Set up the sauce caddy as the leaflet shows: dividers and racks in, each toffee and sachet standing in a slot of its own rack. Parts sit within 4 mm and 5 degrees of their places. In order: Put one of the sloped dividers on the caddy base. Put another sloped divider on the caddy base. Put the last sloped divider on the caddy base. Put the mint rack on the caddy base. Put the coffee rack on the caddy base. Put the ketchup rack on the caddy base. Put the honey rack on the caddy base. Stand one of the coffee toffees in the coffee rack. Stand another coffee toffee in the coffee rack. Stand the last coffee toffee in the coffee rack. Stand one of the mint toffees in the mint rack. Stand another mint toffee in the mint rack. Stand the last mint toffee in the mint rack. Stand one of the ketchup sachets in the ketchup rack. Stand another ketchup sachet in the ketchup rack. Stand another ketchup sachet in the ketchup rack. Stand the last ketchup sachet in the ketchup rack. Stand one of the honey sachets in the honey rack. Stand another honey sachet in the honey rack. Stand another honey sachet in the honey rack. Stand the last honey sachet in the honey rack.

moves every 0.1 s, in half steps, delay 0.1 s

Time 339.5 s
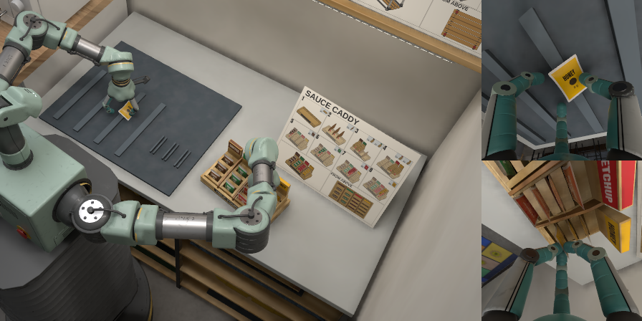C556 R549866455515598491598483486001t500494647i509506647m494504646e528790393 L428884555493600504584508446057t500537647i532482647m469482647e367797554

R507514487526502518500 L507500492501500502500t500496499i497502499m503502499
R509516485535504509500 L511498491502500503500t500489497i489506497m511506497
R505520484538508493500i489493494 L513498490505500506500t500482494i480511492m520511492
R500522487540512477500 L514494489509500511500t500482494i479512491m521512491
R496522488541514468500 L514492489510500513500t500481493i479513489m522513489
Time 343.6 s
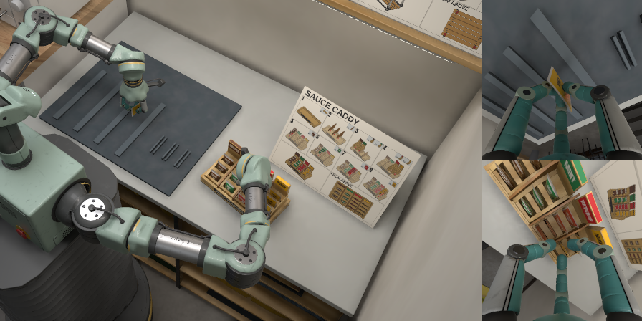C556 R539856463510595530598496483021t500481646i516509647m484509647e525793375 L444870542502600503571501429000t500511644i505496642m495496642e377788551

R370434610495456572500 L616442385491580433500
R370436610496458574500 L617444384496578430500
R372436609498458572500 L617444384502576428500
R382444599500462568500 L617446384508572425500
R398452584502468559500 L613448387512566425500
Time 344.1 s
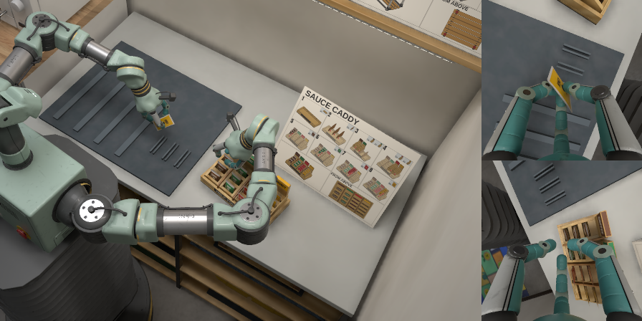C556 R512843486452586520588546512021t500481646i516509647m484510647e528790407 L470858517543589483513475404000t500511644i505496642m495496642e380796550

R428466558502478542500 L593456405513552435500
R457478533 L569466429512538450500
R478488514501496512500 L540478457508522468500
L519488475
hold
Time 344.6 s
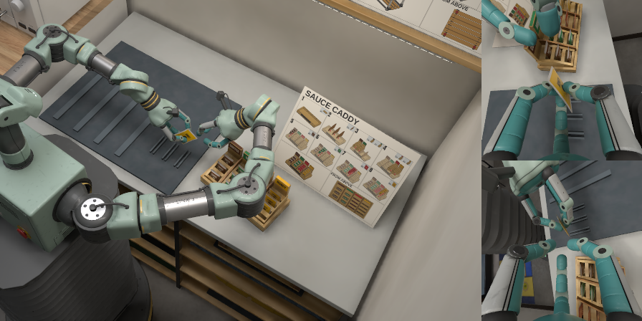C556 R501837496432572514573565522021t500481646i516509647m484510647e526793418 L486851501565570472477484404000t500511644i505496642m495496642e385803548

L499498496
hold
hold
R494508499500498500500
R492518499501498502500
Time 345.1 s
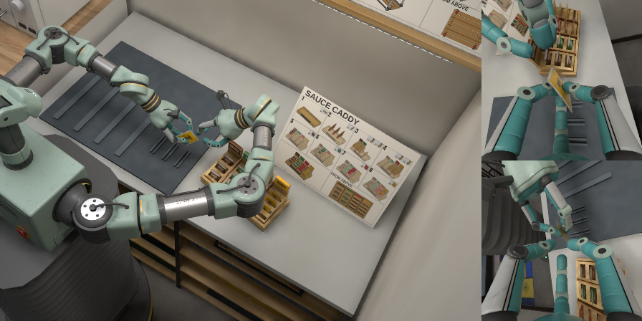C556 R500838496431571514572565523021t500481646i516509647m484510647e526793418 L487851500566569472475485404000t500511644i505496642m495496642e385804548

R483534501
R474542502501498504500
R468542504
R468536504501498502500t500504500i496498500m504497500
R474522502m505497500
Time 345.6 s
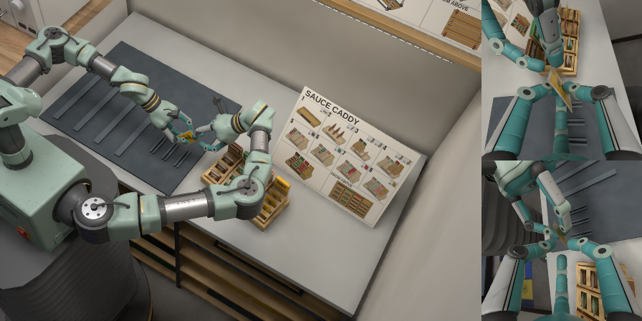C556 R496845497430570514571566524020t500482646i516509647m484509647e526798419 L487851500566569472475485404000t500511644i505496642m495496642e385804548

Rt500504500i495498500
Rt500504501i495497500m505497500
Rt500504501i495497500m505497500
Rt500505500i495497500m505497500
Rt500506499i500500499m506497499
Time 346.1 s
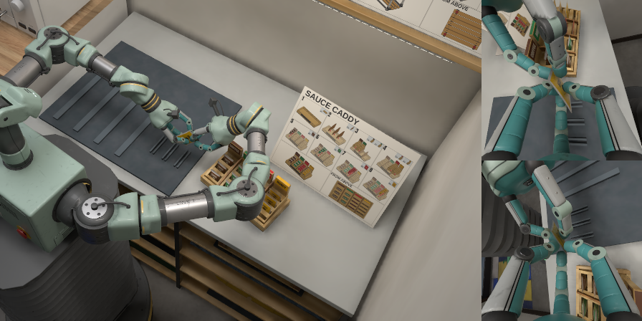C556 R495847497430570514571566524006t500489647i510506648m491505647e526799419 L487851500566569472475485404000t500511644i505496642m495496642e385804548

Rt500506499m505497499
Rt500506500m501500499
Rt500503498i493496497m505497497
Rt500506495i487492494m510494493
Rt500507494i486492493m512492492
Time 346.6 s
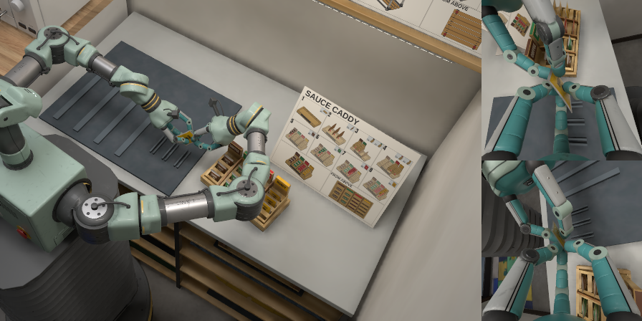C556 R495847497430570514571566524001t500493646i510506647m494504647e526799419 L487851500566569472475485404000t500511644i505496642m495496642e385804548

Rt500507496 Lt500486492i486509490m514509490
Ri487493493 L497494500t500495497i495503497m505503497
R497492500t500508496 L497492500t500501500i501500500m499500500
R497490500m512494493 L497490500t500501500m499499500
R497488500 L496488498
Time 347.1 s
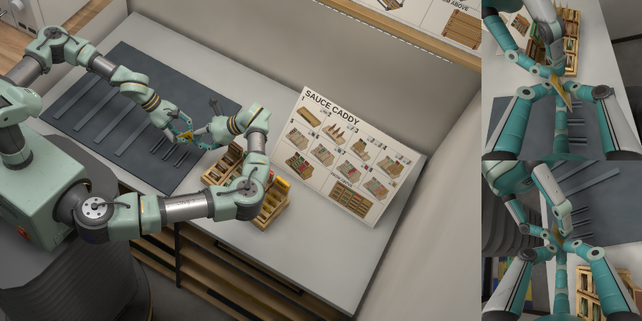C556 R495846497430570514571566524000t500492646i509505647m494503646e526799419 L487850500566569472475485404004t500513645i507495642m493495643e385804548

Ri486493492m513493492 L488486501
Rt500509495i486492492 L476480506
R505494496 L457468513
R512490496 L439454519t500498499i498501499
R516478495i485492491m514493491 L428442525
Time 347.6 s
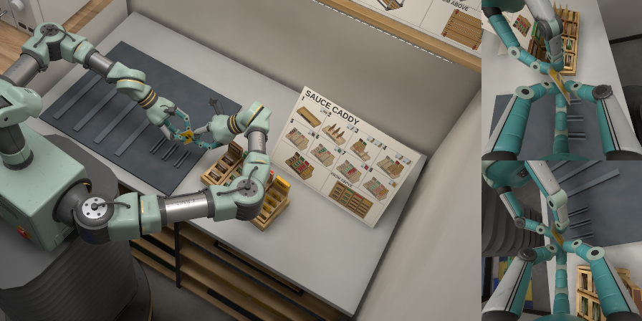C556 R496845497430570514571566524000t500492646i509505647m494503646e526798419 L482846502567569472475485404005t500513645i507495642m493495643e380801550

R518464494499500498500t500510495 L428436525
R522450483497502492500 L442444520t500502500i502499501m498499501
R532444470492504483500i484492491m514492491 L457458513t500504502i505498503m495498503
R559452442484510467500t500510494m515492490 L473476508t500504502i506497504m494497503
R584466415476516450500i484491490e505426441 Lt500503502i505497503m495498503
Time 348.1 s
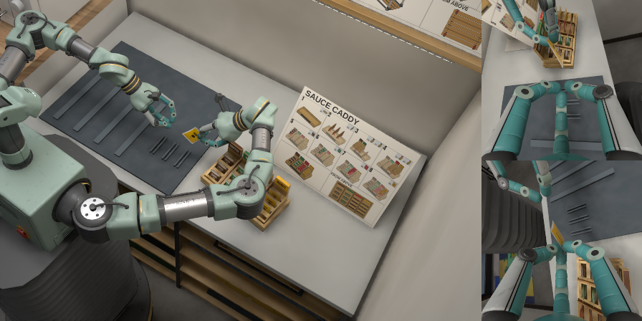C556 R500838494433573513574563522000t500493646i509505647m494503646e526794417 L472837506567569472476485404009t500514645i510494644m490494644e370795553

R606480392472520438500t500511494 L493494501i504498502
R616488382472524431500 Lm498499501
R620492377472526428500 Lt500501500
R620494377474528427500
R620494377477528424500
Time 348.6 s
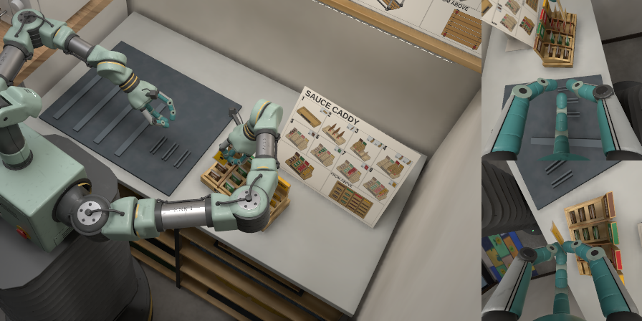C556 R525836470475597503597525498000t500493646i509505647m494503646e527779398 L471836506566569472475485404017t500517647i514492646m486492646e369794553

R618498381480528425500
R604514396484524434500
R584534415488520446500
R556566444493512465500
R530592470497506480500
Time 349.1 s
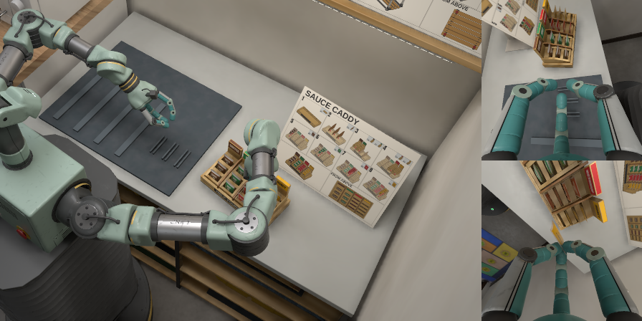C556 R545841451515599494597484482000t500493646i509505647m494503646e525779384 L471836506566569472475485404017t500517647i514492646m486492646e369794553

R510610487
R501612494
R498590497
R496562498
R496532498
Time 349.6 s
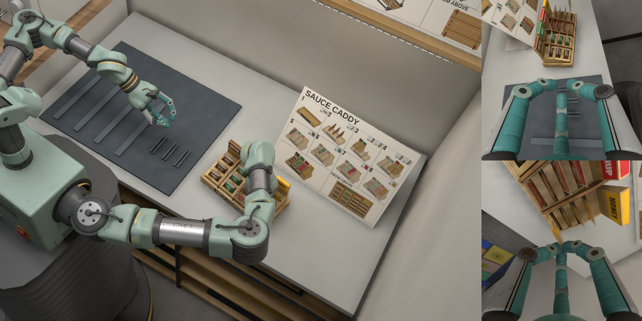C556 R547860449519598493596480482000t500493646i509505647m494503646e526787384 L472837506566569472475485404017t500517647i514492646m486492646e369794553

hold
hold
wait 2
R497498500500498500500
R498500497501496502500
R498504497503494500500
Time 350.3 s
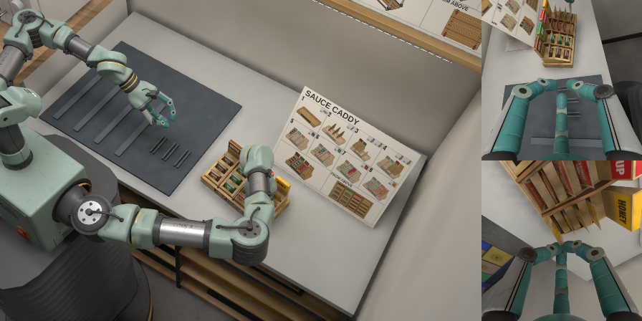C556 R547862449519598493596480482000t500493646i509505647m494503646e526788384 L472836506566569472475485404017t500517647i514492646m486492646e369794553

R498508497503494500500
R500516500503494500500
R501522504
R498522507
R493516508501500502500
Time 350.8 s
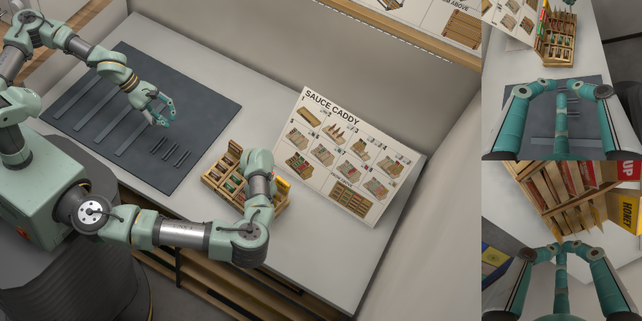C556 R547865449518598495597481485000t500493646i509505647m494503646e526790384 L472836506566569472475485404017t500517647i514492646m486492646e369794553

R496512501507500509500
R502512493516500518500
R509516485526502518500
R509520483535504509500
R507522482539508492500
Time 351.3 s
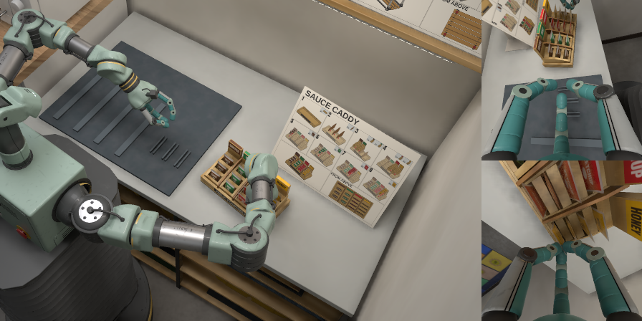C556 R548869449511599504598490484000t500493646i509505647m494503646e525793378 L472836506566569472475485404017t500517647i514492646m486492646e369794553

R499522486540512477500
R496520488541514468500
R491520492538512468500
R491514495530510474500
hold
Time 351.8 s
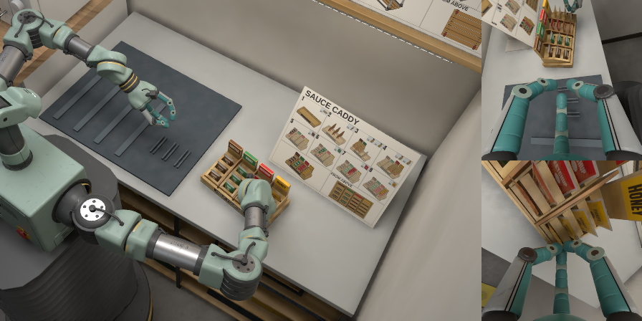C556 R548874447527593527594481473001t500493646i510505647m495503646e521798364 L471836506566569472475485404017t500517647i514492646m486492646e369794553

hold
R498498501505500496500
hold
R501498502502500499500
hold
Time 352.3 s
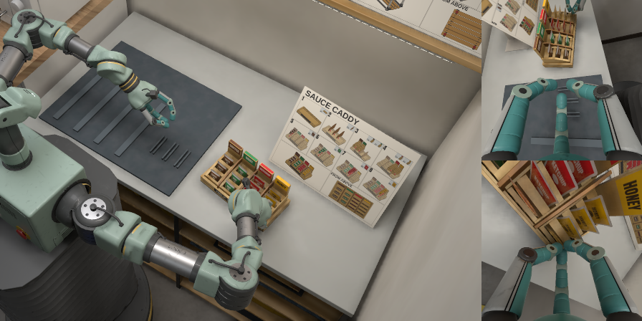C556 R548875447531589532593478470001t500493646i511505648m495503646e520798362 L472836506566569472475485404017t500517647i514492646m486492646e369794553

hold
R501498504
R502498506
hold
hold
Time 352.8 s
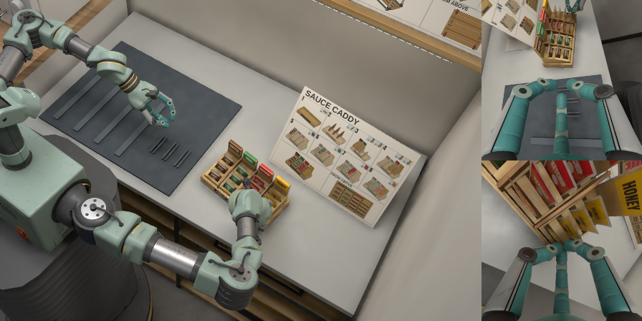C556 R548874447532589532593478470001t500493646i512506648m495503646e520798362 L471836506566569472475485404017t500517647i514492646m486492646e369794553

R500496503502500496500t500505497i486493492m509495494
R500494503505500494500t500497499i496499496m498501498
R498492501507500492500t500490501i502503498m491505500
R498490501508500494500t500490501i503503498m490506501
R497492500506500495500t500490502i503503499
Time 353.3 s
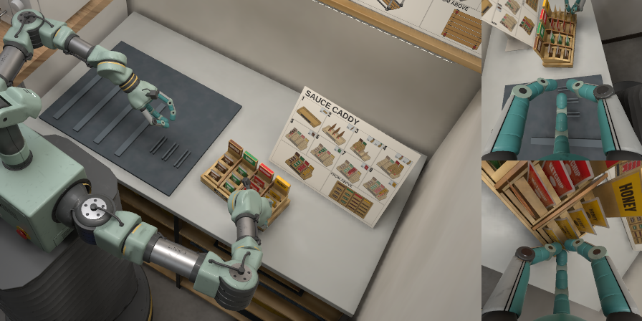C556 R549874447534588534592476470009t500487646i513507647m491505645e519798361 L472837506566569472475485404017t500517647i514492646m486492646e369794553

Rt500496501
Rt500499500
Rt500501500i500500501
hold
Rt500501500
R499492498
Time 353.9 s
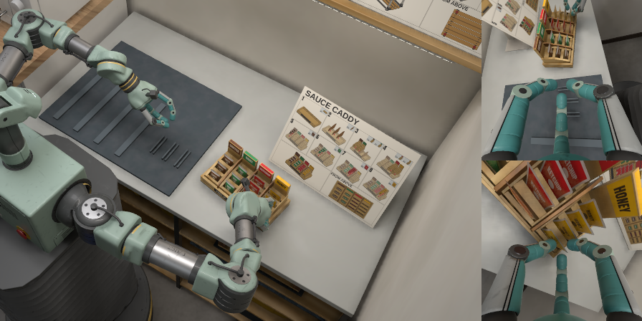C556 R549874448535586536592476469020t500482647i516509647m485509647e519798360 L472836506566569472475485404017t500517647i514492646m486492646e369794553

R499472498
R500448500
R508430507
R522428516t500496500i503502500m497502500
R550438532t500488500i511506500m489506500
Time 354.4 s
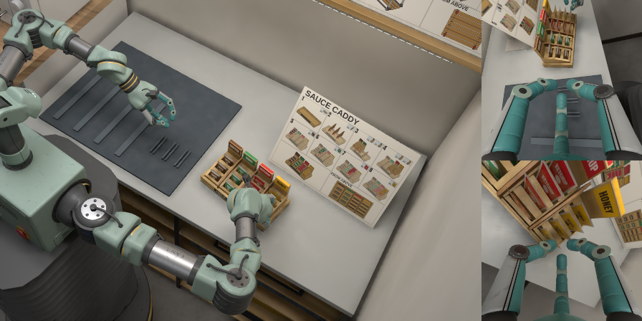C556 R549867448535586536592476469019t500482647i515509647m485509647e518797359 L472836506566569472475485404017t500517647i514492646m486492646e369794553

R574458546t500480500i517510500m483510500e524484557 Le504502502
R579476550t500484500
R571490546
R547506532
R525520516
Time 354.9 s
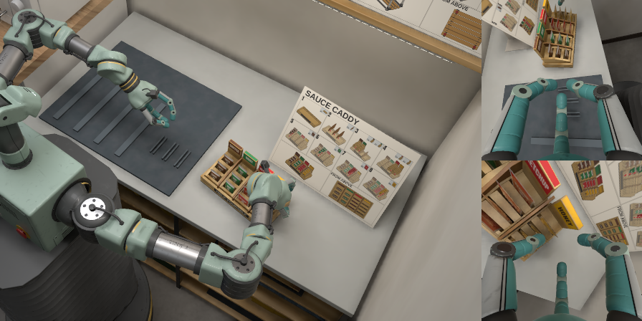C556 R564861456535587536592476469059t500462647i532519647m468519647e523795369 L472837507566569472475485404017t500517647i514492646m486492646e369794553

R511520507
R504516505
R505508506
R505502509
R503500508
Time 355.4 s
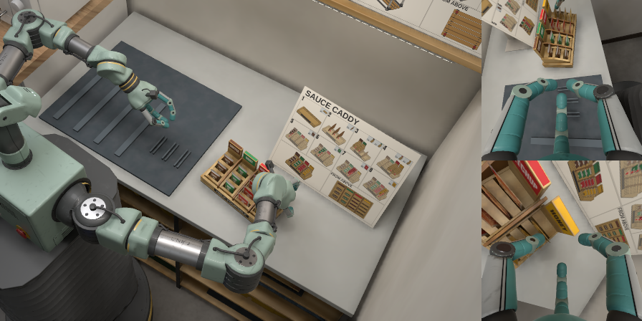C556 R566864458535586536592476469059t500462647i533519647m467519647e523796371 L472836506566569472475485404017t500517647i514492646m486492646e369794553

R502498506
hold
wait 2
R498496501
hold
R498496501
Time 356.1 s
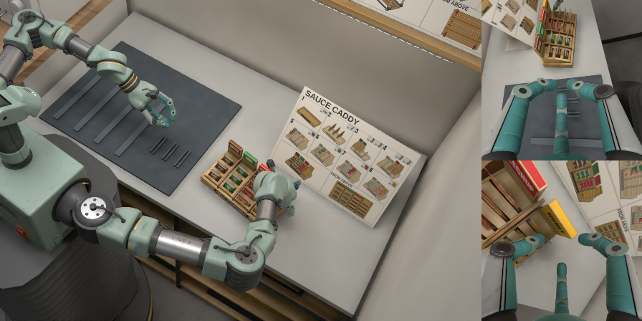C556 R567865459535586536592476469059t500462647i533519647m467519647e524796372 L472836506566569472475485404017t500517647i514492646m486492646e369794553

R498496501
hold
R497496500
R492494496
R489490493
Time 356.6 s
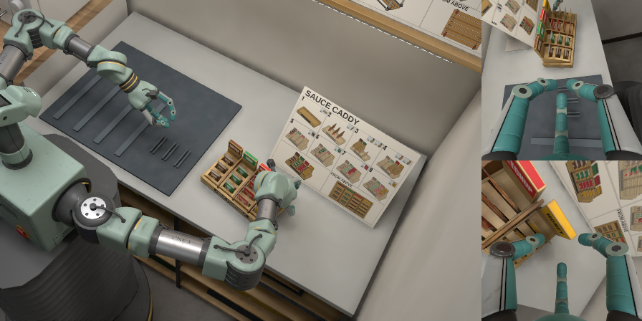C556 R567865459535586536592476469059t500462647i533519647m467519647e524796373 L472836506566569472475485404017t500517647i514492646m486492646e369794553

R487476490
R481466489500502500500
R460464488500510500500
R431472485500518500500
R396484480499530498500
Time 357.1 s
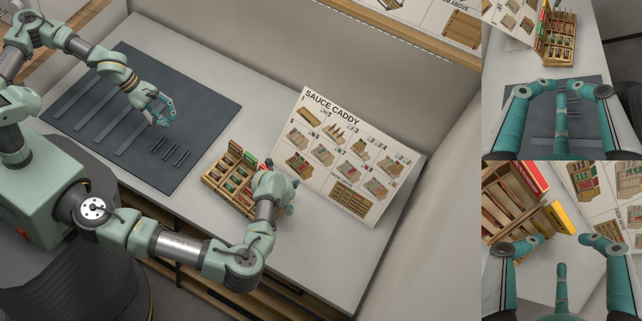C556 R563860457536586535591476467059t500462647i533519647m467519647e523795369 L472836506566569472475485404017t500517647i514492646m486492646e369794553

R373498477499538498500
R374514478499538498500
R395532482500532500500
R433550491500520500500e512510531
R466560499 Le504496499
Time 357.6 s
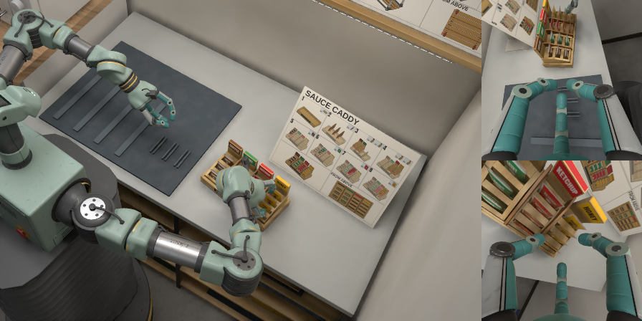C556 R542863454543586526582475448059t500462647i533519647m467519647e523796370 L471836506566569472475485404017t500517647i514492646m486492646e369794553

R491548505
R502528509
R503510508
R503502508
hold
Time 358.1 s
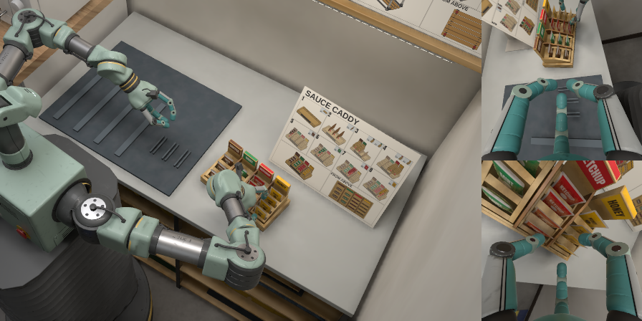C556 R541870455544586525580475446059t500462647i533519647m467519647e524797374 L472836506566569472475485404017t500517647i514492646m486492646e369794553

hold
hold
hold
R491494492
R483490488502500503500
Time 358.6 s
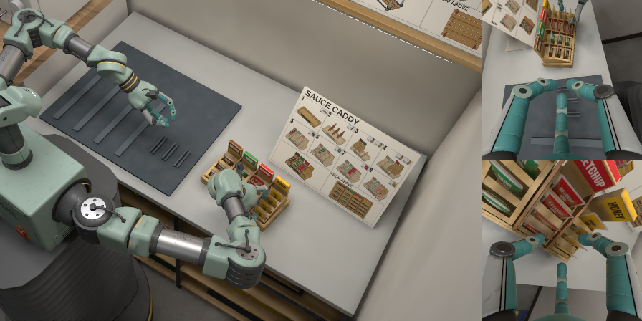C556 R541870455544586525580475446059t500462647i533519647m467519647e524797374 L472836506566569472475485404017t500517647i514492646m486492646e369794553

R470490490511496511500
R460494501523490523500
R450500511534484534500
R446506519541480539500
R453512524534484534500
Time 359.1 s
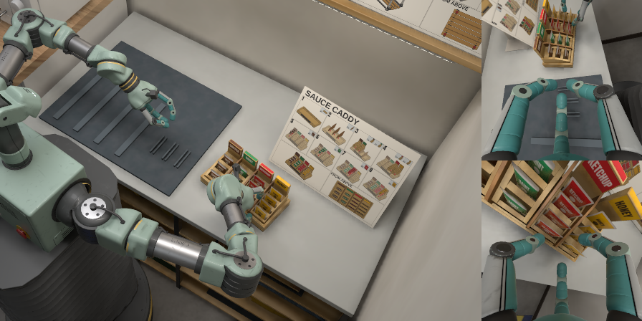C556 R534870455532587537585491448059t500462647i533519647m467519647e521798365 L471836506566569472475485404017t500517647i514492646m486492646e369794553

R464518523523490523500
R477520520
R486520511506498505500
R491516505
R493510498
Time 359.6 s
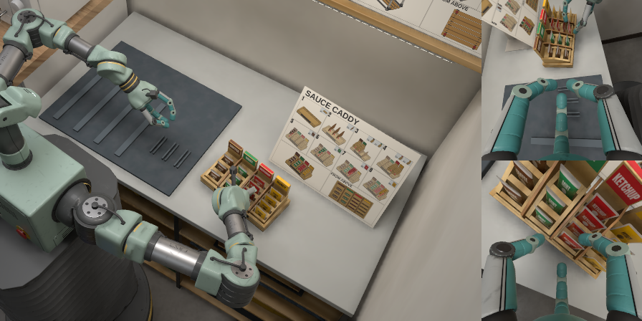C556 R529874459518585550588509453059t500462647i533519647m467519647e521799364 L472837507566569472475485404017t500517647i514492646m486492646e369794553

R494504495
R494502495
R495498496
R496498498
hold
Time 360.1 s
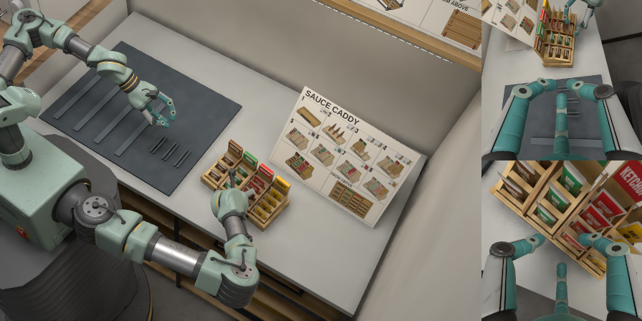C556 R528875459518585550588509453059t500462647i533519647m467519647e520800363 L472836506566569472475485404017t500517647i514492646m486492646e369794553

hold
hold
R496472498 L494494492t500508500i508496500m492496500
R493446501 L488490484t500517500i515491500m485492500
R483416508 L480484470t500520500i517490500m483490500
R469396516 L474478460t500514500
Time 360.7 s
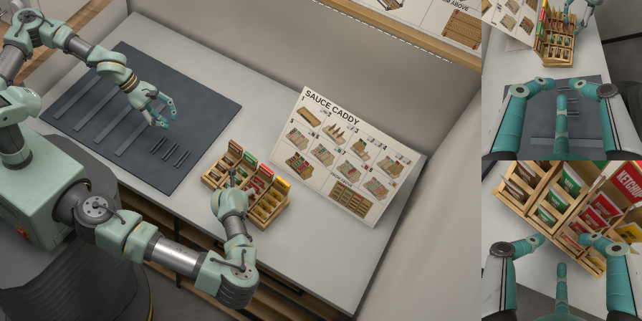C556 R528871459518585550588509453059t500462647i533519647m467519647e520798362 L471836505566569472475485404038t500528647i523487646m477487647e368793553

R454374525 L470474452i507496500
R443362531 L469474450m497498500
R444376528 L474480460
R454402523 L481486472
R470438513 L488492484
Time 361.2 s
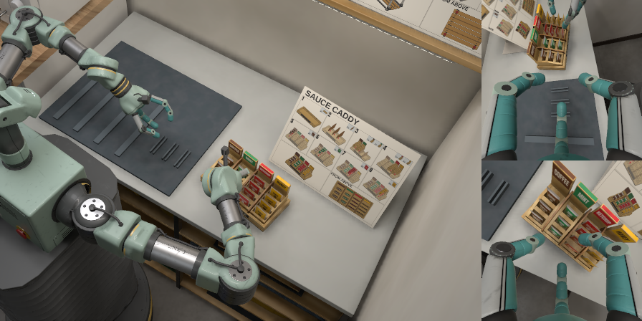C556 R520848464518584550588509453059t500462647i533519647m467519647e521794366 L466832497567569472476485404059t500538647i533481647m468481647e369791553

hold
L496496495
hold
hold
hold
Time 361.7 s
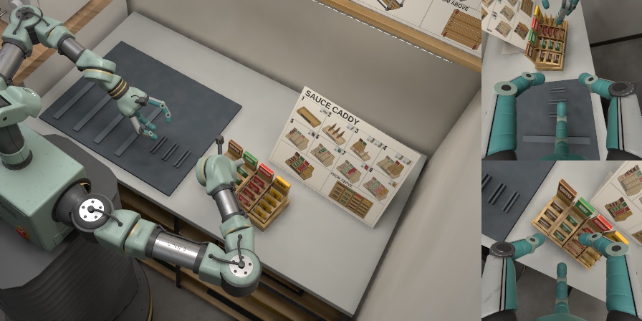C556 R517843465518585550588509453059t500462647i533519647m467519647e522793367 L465831496566569472475485404060t500538647i533481647m467481647e369790553

hold
hold
hold
hold
hold
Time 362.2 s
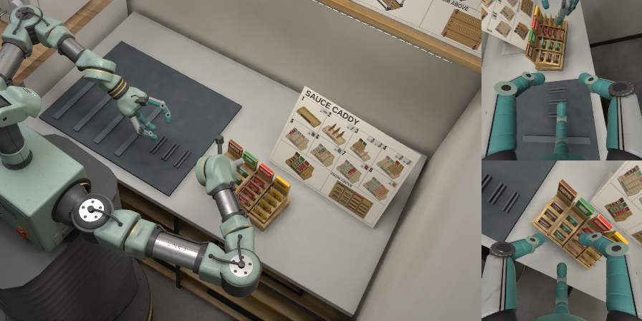C556 R517843465518585550588509453059t500462647i533519647m467519647e522793367 L465831496566569472475485404060t500538647i533481647m467481647e369790553

hold
hold
hold
hold
hold
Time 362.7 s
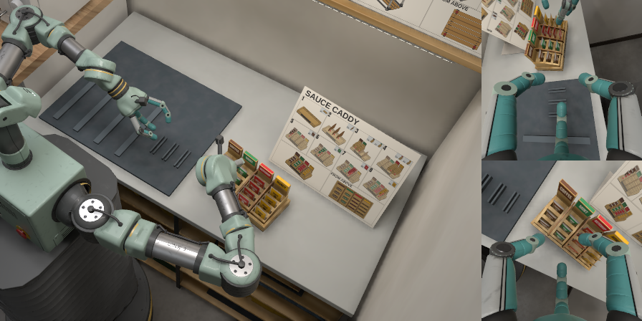C556 R517843465518585550588509453059t500462647i533519647m467519647e522793367 L465831496566569472475485404060t500538647i533481647m467481647e369790553

done
